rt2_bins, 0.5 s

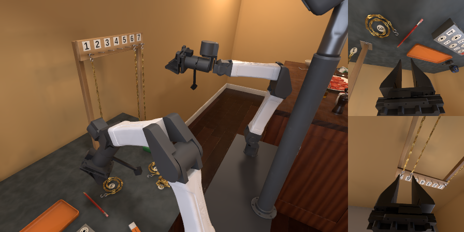R 496 -200 1249, 99 8 6, -7 97 -25, 32. L 502 256 923, 49 25 -84, -53 85 -5, 25. Camera 30 572 1497, 42 -76 -50, -86 -50 4

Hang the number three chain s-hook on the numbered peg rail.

0 76 61 66 131 213 102 147 154 106 63 131 137 153 170
